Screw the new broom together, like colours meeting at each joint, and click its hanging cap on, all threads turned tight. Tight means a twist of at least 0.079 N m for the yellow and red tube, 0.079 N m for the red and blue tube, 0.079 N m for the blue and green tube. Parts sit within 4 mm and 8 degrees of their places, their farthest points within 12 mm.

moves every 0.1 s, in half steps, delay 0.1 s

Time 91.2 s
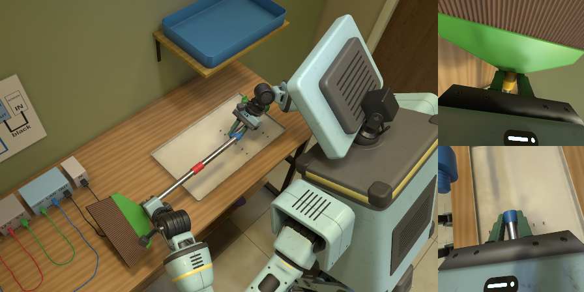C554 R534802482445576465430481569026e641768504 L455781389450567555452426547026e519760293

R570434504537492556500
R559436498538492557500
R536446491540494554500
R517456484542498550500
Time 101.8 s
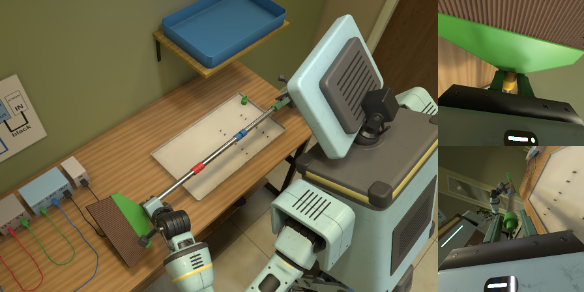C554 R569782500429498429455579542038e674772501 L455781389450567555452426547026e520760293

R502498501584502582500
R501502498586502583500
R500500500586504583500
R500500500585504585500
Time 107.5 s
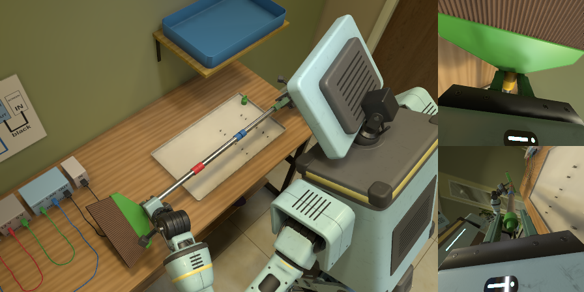C554 R569781499429498429456579542038e674774500 L455781389450567555452426547026e519760293

R500500500586502583500
R500500500586502583500e490524479
R500500500586502583500
R500500500585502585500
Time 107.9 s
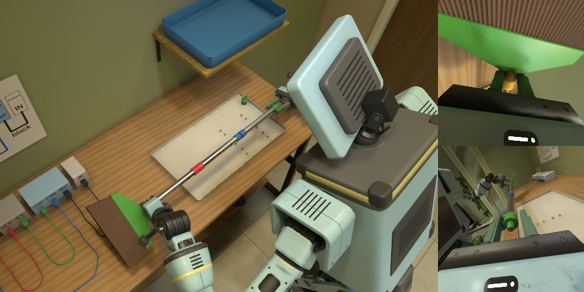C554 R569781500429498429429504571038e671780495 L455781389450567555452426547026e519760293

R501500498585502585500
R500500500585504585500
R500498500586504583500e486518479
R500500500586502583500
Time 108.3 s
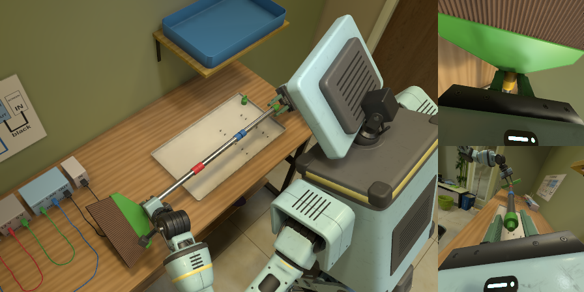C554 R569781500429498429449433554038e668784491 L455781389450567555452426547026e519760293

R500498500588502584500
R500500500585502585500
R500500500585502585500
R500500500586504583500
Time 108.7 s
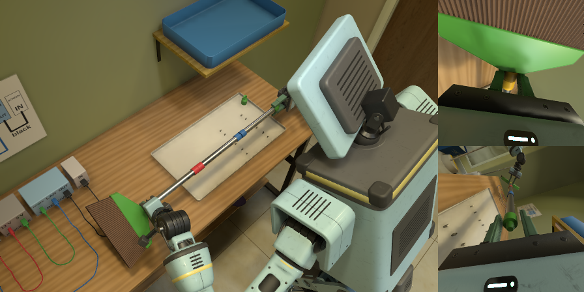C554 R569781500429498429505400498038e664788486 L455781389450567555452426547026e520760293

R500500500586504583500e486512484
R501500498587502586500
R500500500587502586500
R500500500586504583500
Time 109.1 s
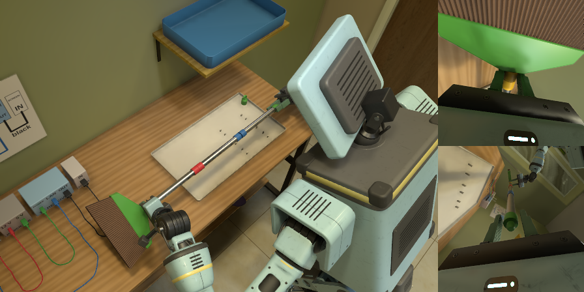C554 R569782499429498429562450440038e659792481 L455781389450567555452426547026e520760293

R500498500586504583500
R500498500586502583500
R500498500586502583500
R500500500586502583500
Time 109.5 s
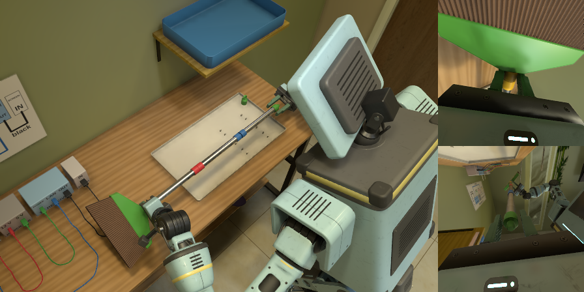C554 R569781500429498429566535433038e655793478 L455781389450567555452426547026e520760293

R500500500580502578500
R500500500567502567500
R500500500543502544500
R500500500520502519500
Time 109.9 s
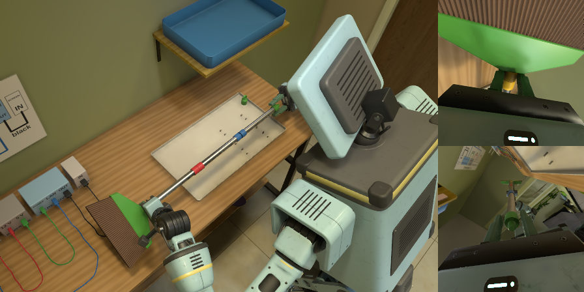C554 R569781499430498429530590467038e651794476 L455781389450567555452426547026e520760293

hold
hold
R502500501474498476485
R500500500447498449500
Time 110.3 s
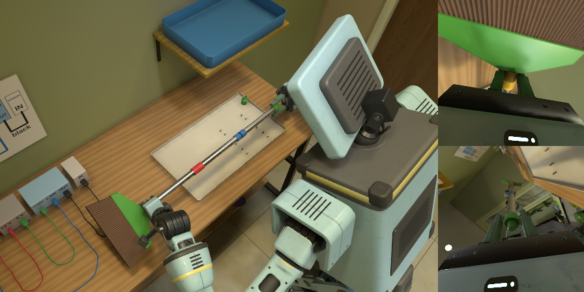C554 R569782499429498429526592471038e652795476 L455781389450567555452426547026e520760293

R500500500429498431500
R501500498420498422500
R501500498416498418500e523492516
R500500500414496417500
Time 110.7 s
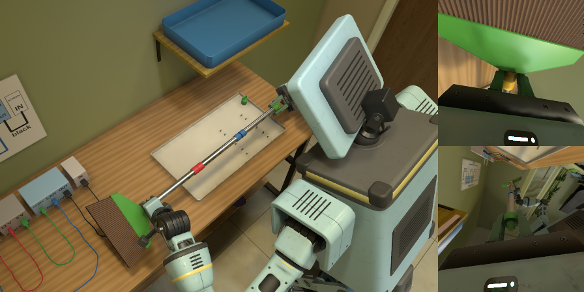C554 R569782500429498430561549437026e654794478 L455781389450567555452426547026e520760293

R500500500412496416500
R500500500413496414500
R501500498415496415500
R501500498414496417500
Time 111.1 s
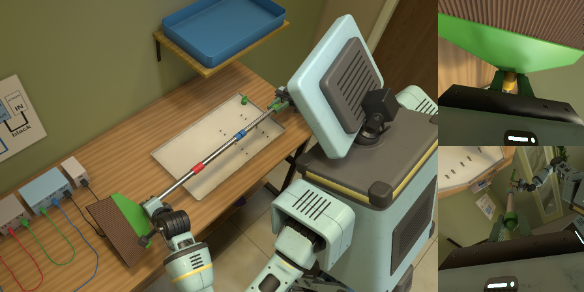C554 R569782500429498430563453438026e660791482 L455781389450567555452426547026e520760293

R501500498414496417500
R500500500414496417500
R500498500414496417500e521482524
R501500498412496416500
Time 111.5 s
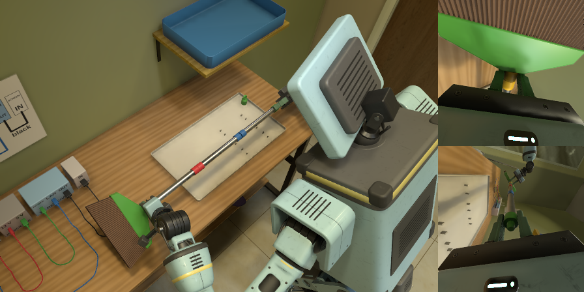C554 R569782499429498430515402487026e664788486 L455781389450567555452426547026e520760293

R501500498412496416500
R501500498414496417500
R500498500414496417500
R500500500412496416500
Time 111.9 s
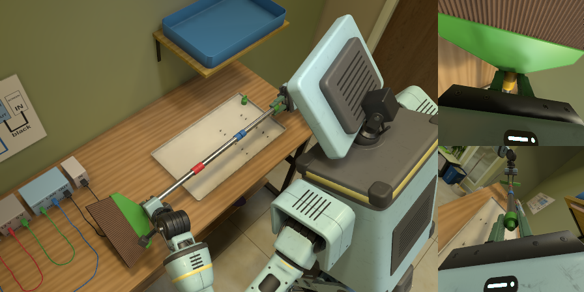C554 R569782499429498430456423546026e668784490 L455781389450567555452426547026e520760293

R500500500414496417500e518472527
R501500498414496417500
R501500498414496417500
R501500498415496415500
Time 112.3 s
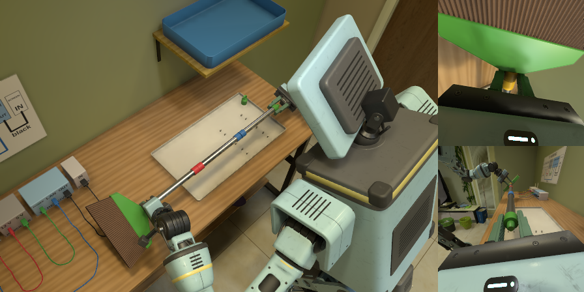C554 R568782499429498430430501571026e672779496 L455781389450567555452426547026e520760293

R501500498415496415500
R500500500416496418500
R500500500425496427500
R500500500441498444512
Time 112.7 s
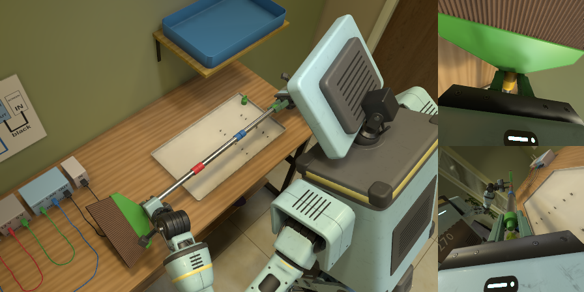C554 R568782499429498430454577544026e674774500 L455781389450567555452426547026e520760293

R501500498487498489500
R501500498537500534500e497506496
R500500500568502565500
R500498500580502578500
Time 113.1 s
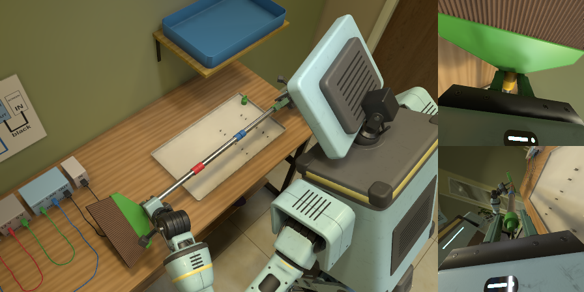C554 R568782499429498429453575546038e674775499 L455781389450567555452426547026e520760293

R500500500584502582500
R500500500585502585500
R500500500587502586500
R500500500587504586500e487522480
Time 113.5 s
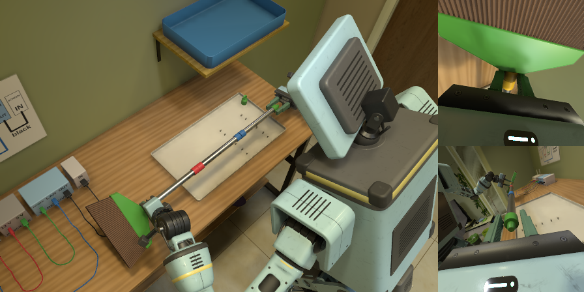C554 R568782499430498429429498571038e670781494 L455781389450567555452426547026e520760293

R500500500586504583500
R501500498586502583500
R500500500586502583500
R500500500585502585500
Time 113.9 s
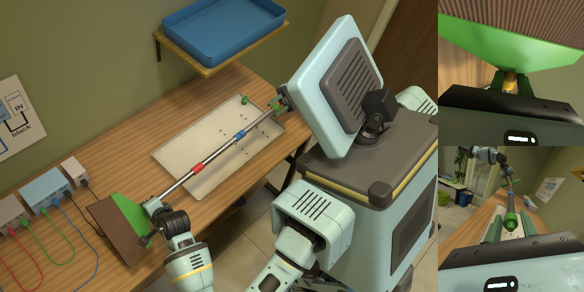C554 R568781499429498429452428550038e668784491 L455781389450567555452426547026e520760293

R500498500585502585500
R500500500586504583500
R500500500586504583500
R501500498588502584500e483512485
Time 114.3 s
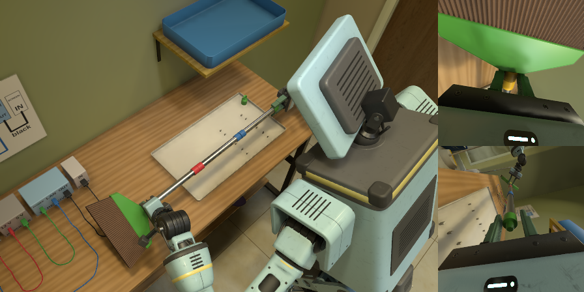C554 R568782499429498429509401493038e664789485 L455781389450567555452426547026e519760293

R500498500588502584500
R500498500585502585500
R500500500585502585500
R500500500586502583500
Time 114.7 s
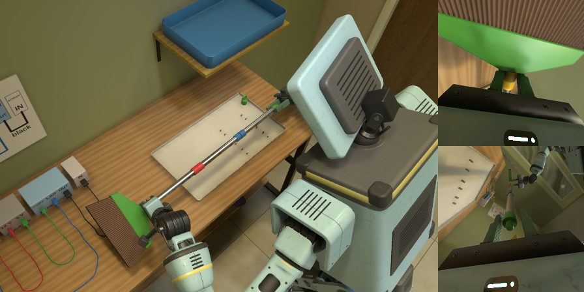C554 R568781499429498429560446441038e659792482 L455781389450567555452426547026e519760293

R500500500586504583500
R500500500585504585500
R500500500586502583500
R500498500584502582500
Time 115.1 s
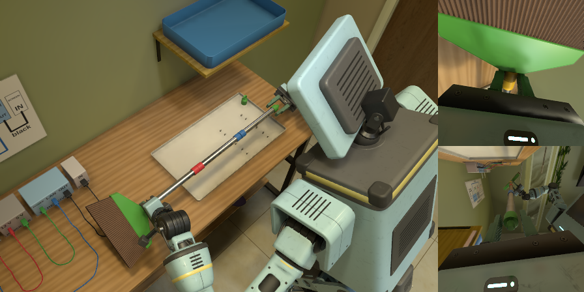C554 R568782499429498429567531432038e655794478 L455781389450567555452426547026e519760293

R500500500577502574500
R500500500562502560500
R500500500536502536500
hold
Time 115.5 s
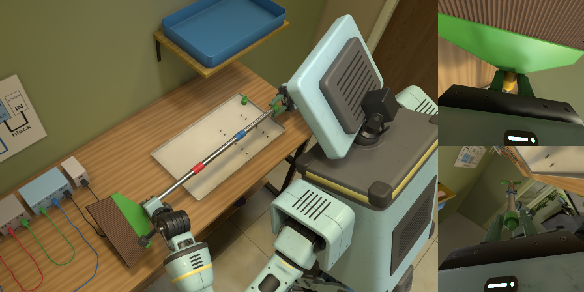C554 R568782499430498429532588466038e651795476 L455781389450567555452426547026e519760293

hold
R500500500500500500500
hold
R500500500496500496483
R501498498476500477500
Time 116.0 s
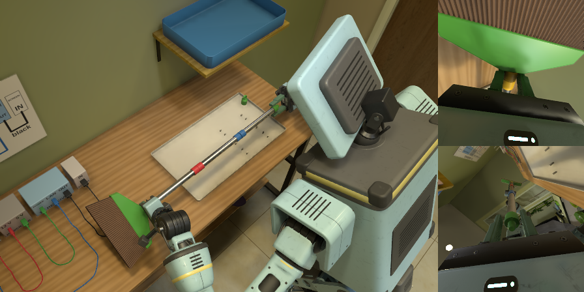C554 R568782499429498429526592471038e651795476 L455781389450567555452426547026e520760293

R501498498452498453500
R500500500431496432500
R500500500420496422500e521492517
R501500498416496418500
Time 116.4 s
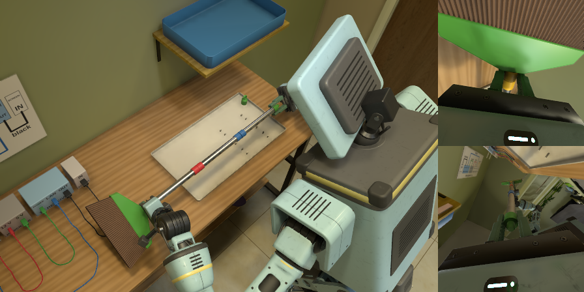C554 R568781499429498429557558441026e654794478 L455781389450567555452426547026e520760293

R501500498414496417500
R501500498412496416500
R501500498412496416500
R500500500414496417500
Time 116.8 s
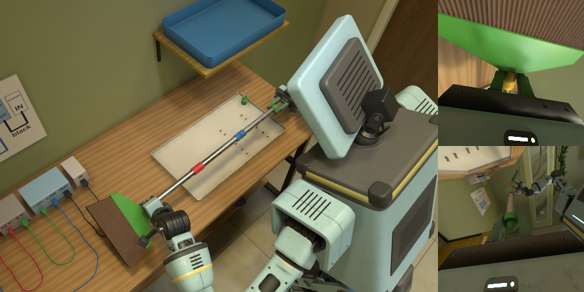C554 R568782499429498430568474431026e659792480 L455781389450567555452426547026e520760293

R500500500414494417500
R501500498412494416500
R501498498412496416500
R501498498414496417500e522482522
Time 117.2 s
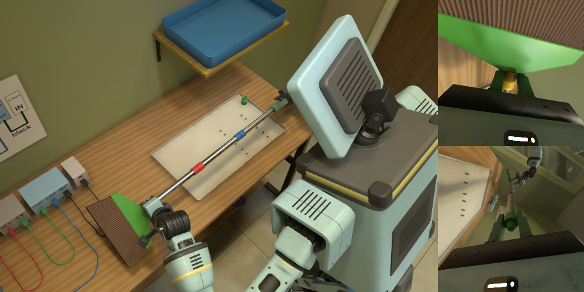C554 R568782499429499430529408472026e663790484 L455781389450567555452426547026e520760293

R501498498413496419500
R501500498413496419500
R500500500412496418500
R500500500412496416500
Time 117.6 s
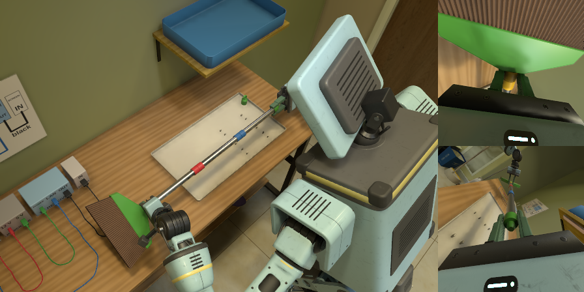C554 R568782499429499430469411533026e667786489 L455781389450567555452426547026e520760293

R500498500414496417500
R501498498413496419500e517474524
R501500498415496419500
R501500498425496427500
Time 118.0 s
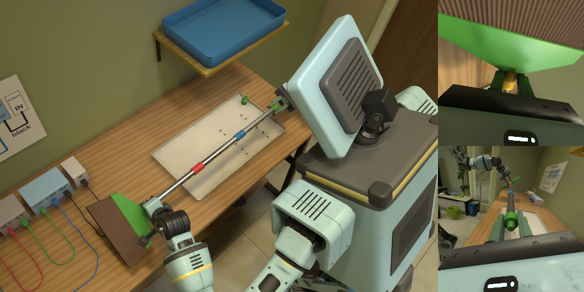C554 R568781499429498430432478570026e671781494 L455781389450567555452426547026e520760293

R500500500436498436500
R501500498439498443500
R500500500443498444500
R499500502520502519500 L500498500503500499500
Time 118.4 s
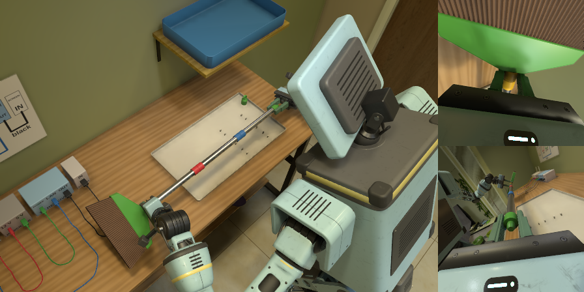C554 R568781499429498429433536566026e672778496 L455781389451568555452426548026e519760293

L500498500504500500500
hold
hold
hold
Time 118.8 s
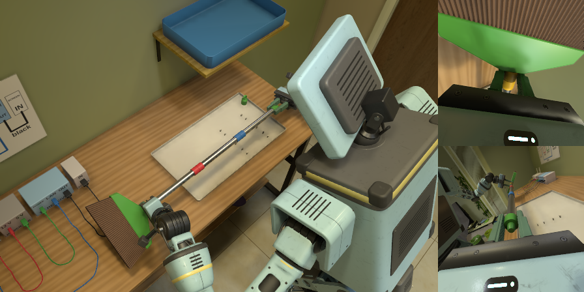C554 R568781499429498429431525568026e671779496 L455781389450567555453426547026e520760293

R500500500487502487500
R500500500475500474500
R502500501475500474500
R502500501480500481522 L502498501
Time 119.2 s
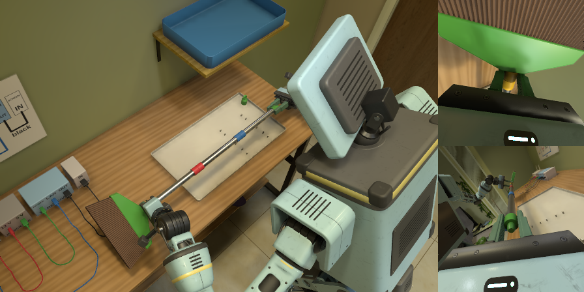C554 R568781499429498429434537565026e672778496 L455781389451567555452426547026e519760293

R502500501488500487500
hold
R500500500
hold
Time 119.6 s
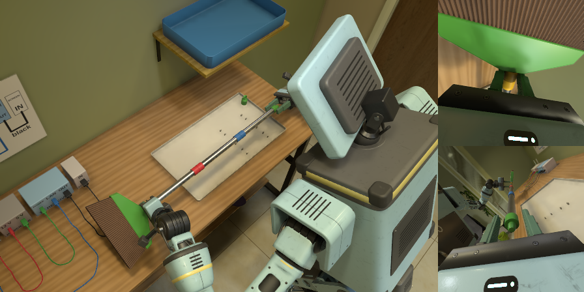C554 R568781499429499429438549561048e672777497 L455781389450567555452426547026e520760293

R503500504
R509500509
R521502521504502502500 L501498498502500496500
R529504530509504504500 L496498496
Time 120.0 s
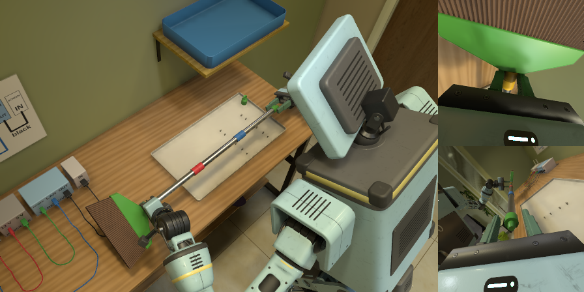C554 R570782501429499430438548562048e673777497 L455781389451567555452426547026e520760293

R528510538523508507500 L485498486498500495500
R519516543541512512500 L471500472496500491500
R501524538563516516500e527484504 L454502454493500487500
R487530531580520520500e529488501 L440502441489498486500
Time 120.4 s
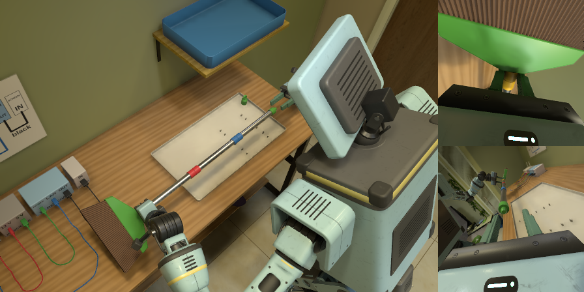C554 R574785510423512438441522578048e678774498 L449782383455572553449431551026e517756292

R478534527589518518500 L432502435486498484500
R475534528596514514500 L432500435486498484500
R476532530597508508500 L445500445489498486500
R477532529597504504500 L462498461492498489500
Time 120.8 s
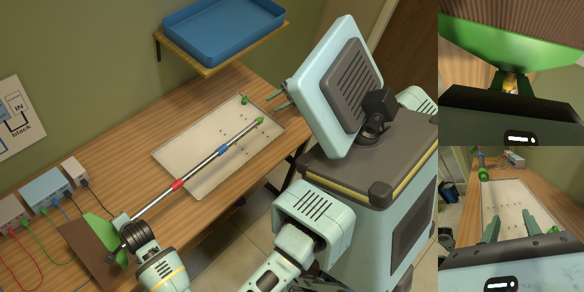C554 R568792516415537463450460576048e683772498 L435783370463582544441442557026e512746292

R477530529593500497500 L479498479
R479528528589496491500 L491498491
R482528527588492486500
R484530528589488480500 L500498500502500496500
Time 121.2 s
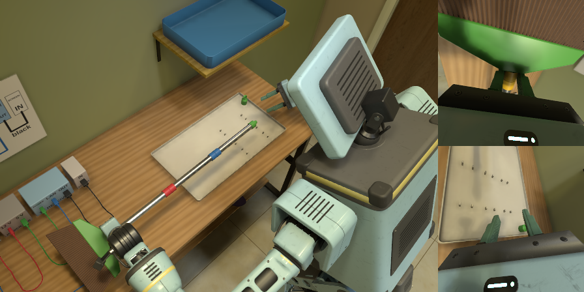C554 R564798521417556493445423533048e682769501 L432783367464583542440445558026e510744293

R483530530589484471500 L502498501
R482528531589482464500
R479528534586480458500
R478526536582478452500
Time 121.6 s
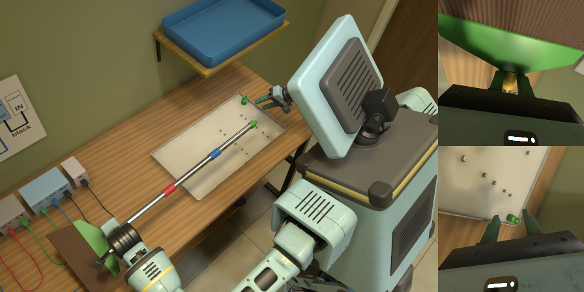C554 R559805528432569524427436476048e673770503 L432783367465584542440445558026e510744293

R473520540576478446500
R470516543569480447500e414490515
R470510537554482455500
R479506529538488465500
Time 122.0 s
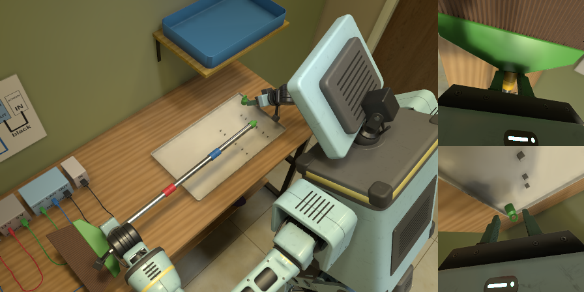C554 R553808536452571551419487443048e657769505 L432783367465584542440445558026e510743293

R487502516520494479500
R495500506509498491500
hold
hold
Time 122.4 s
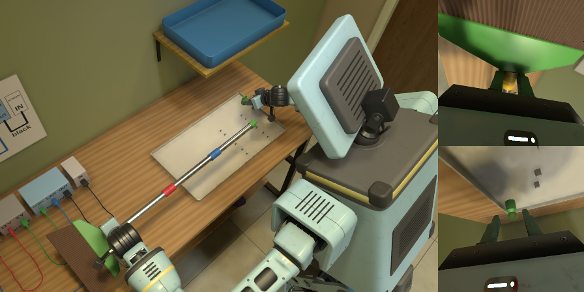C554 R551808538458570557420501440048e652768505 L432783367465584542440445558026e510744293

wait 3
R497504505500500500497
R494510513500500500493
R487520522
R483528530
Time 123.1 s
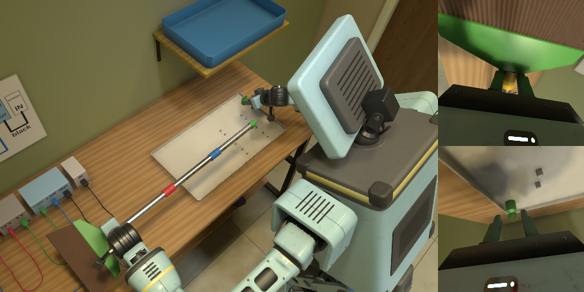C554 R550810540458570557420501440041e650769505 L432783367465584542440445558026e510744293

R481530529499500502497
R485528521
R491522513
R496520507
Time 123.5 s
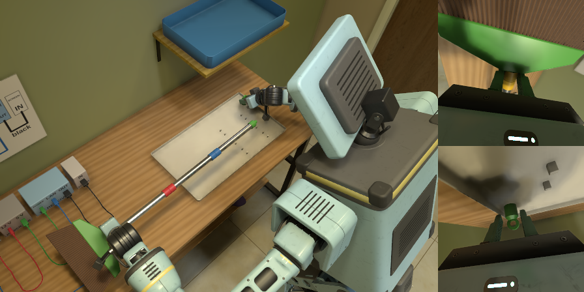C554 R546815545457570557420500440038e646770503 L432783366465584542440445558026e510743293

R500520504499500497462
hold
hold
R502516496496500500500
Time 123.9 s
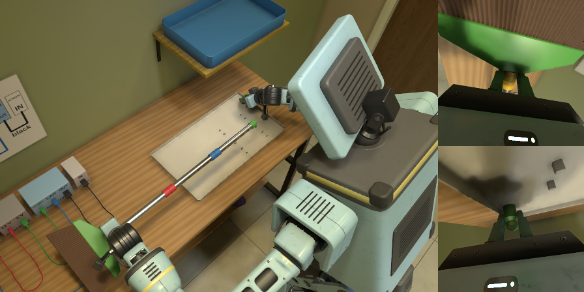C554 R546815546458569558420501440026e645770503 L432783366465584542440445558026e510744293

R502512496
R502502496
R500484496
R499460497
R500450500e504478515
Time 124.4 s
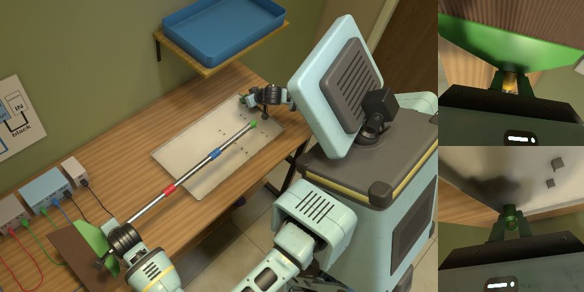C554 R546813546458570557420500440026e646769504 L432783367465584542440445558026e510744293

R502462501
R503478499
hold
hold
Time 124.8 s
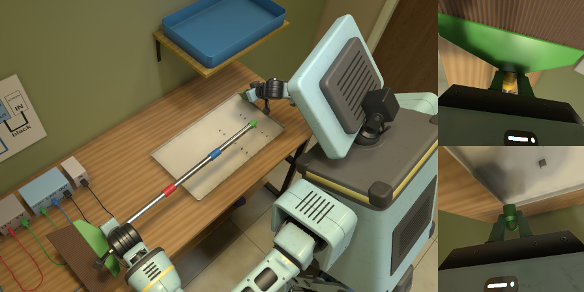C554 R546806546458570557420500440026e646766506 L432783367465584542440445558026e510744293

hold
R501500498499500502500
R503498495496502504500
R508492484487504513500
R513484469476508526500
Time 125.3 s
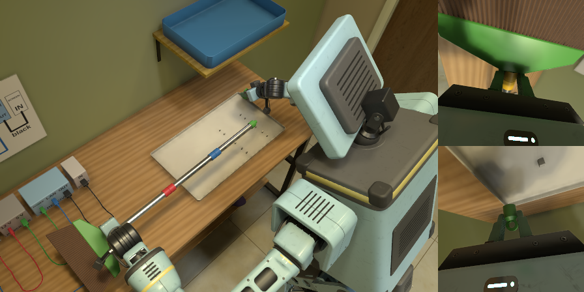C554 R546806545457571556420498440026e647766506 L432783367465584542440445558026e510744293

R525474445459514542500
R536464428444518555500e589516491
R541456418433522558500e598512487
R541452413425522556500
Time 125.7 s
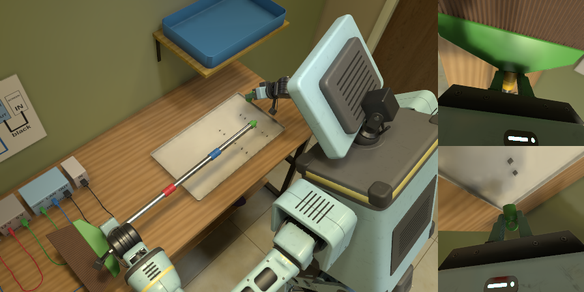C554 R551800535441570541421460454026e660769505 L432783367465584542440445558026e510744293

R539452412421518550500
R537454413422514544500
R527452406426512537500
R515454398429510529500e545510473
